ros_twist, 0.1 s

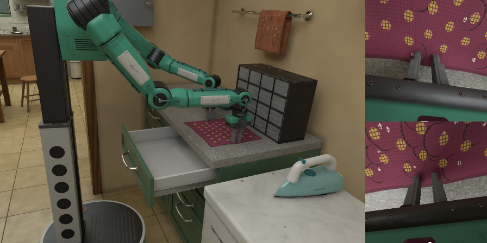R 689 -225 924, 0 0 -100, 99 17 0, 20. L 642 36 924, 0 0 -100, -99 -17 0, 20. Base. Camera 151 -1316 1485, 23 90 -38, 97 -23 5

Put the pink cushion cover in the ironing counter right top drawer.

right_twist: {linear: {x: 0.000, y: 0.000, z: 0.000}, angular: {x: 0.00, y: 0.00, z: 0.00}}
right_gripper: {position: 0.019}
left_twist: {linear: {x: -0.001, y: -0.001, z: 0.005}, angular: {x: 0.00, y: 0.00, z: 0.00}}
left_gripper: {position: 0.019}
cmd_vel: {linear: {x: 0.000, y: 0.000}, angular: {z: 0.00}}
